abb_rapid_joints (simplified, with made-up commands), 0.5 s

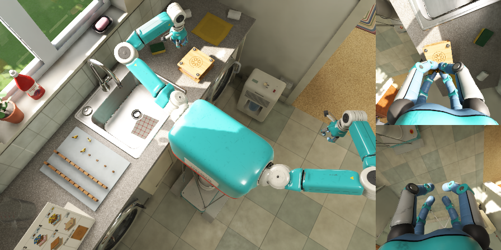R joints 115 85 -117 109 111 -72 96, 416 -383 231, 1 0 -100, 50 -86 0, 26, tips 0 -20 123, 20 0 123, 0 20 123, -20 0 123. L joints 67 108 -47 107 -67 102 143, 332 492 341, 1 0 -100, -51 86 -1, 8, tips 0 8 122, 10 0 123, 0 -13 123, -11 0 123. Torso joints 556. Base. Camera -311 -105 1438, 26 24 -93, 62 -79 -3
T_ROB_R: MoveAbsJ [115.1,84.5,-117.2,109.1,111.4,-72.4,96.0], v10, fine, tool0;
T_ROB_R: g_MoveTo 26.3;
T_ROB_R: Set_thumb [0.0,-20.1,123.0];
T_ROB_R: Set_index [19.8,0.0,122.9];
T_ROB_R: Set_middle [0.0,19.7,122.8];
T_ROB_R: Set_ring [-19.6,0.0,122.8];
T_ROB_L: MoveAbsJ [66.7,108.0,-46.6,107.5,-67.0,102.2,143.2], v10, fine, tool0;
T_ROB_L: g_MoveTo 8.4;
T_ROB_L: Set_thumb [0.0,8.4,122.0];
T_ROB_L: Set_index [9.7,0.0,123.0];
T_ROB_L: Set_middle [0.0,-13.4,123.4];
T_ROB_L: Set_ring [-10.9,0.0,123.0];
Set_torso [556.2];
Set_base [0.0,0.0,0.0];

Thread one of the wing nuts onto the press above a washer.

T_ROB_R: MoveAbsJ [115.1,84.3,-117.1,108.9,111.5,-72.4,95.9], v10, fine, tool0;
T_ROB_R: g_MoveTo 26.6;
T_ROB_R: Set_thumb [0.0,-20.0,122.6];
T_ROB_R: Set_index [20.0,0.0,123.0];
T_ROB_R: Set_middle [0.0,20.0,122.9];
T_ROB_R: Set_ring [-19.8,0.0,122.9];
T_ROB_L: MoveAbsJ [54.4,103.5,-54.7,104.3,-76.0,84.6,150.8], v300, fine, tool0;
T_ROB_L: g_MoveTo 0.0;
T_ROB_L: Set_thumb [0.0,-1.7,115.9];
T_ROB_L: Set_index [-12.3,-5.0,109.0];
T_ROB_L: Set_middle [0.0,12.4,105.7];
T_ROB_L: Set_ring [12.1,-5.0,108.0];
Set_base [0.9,0.0,0.0];
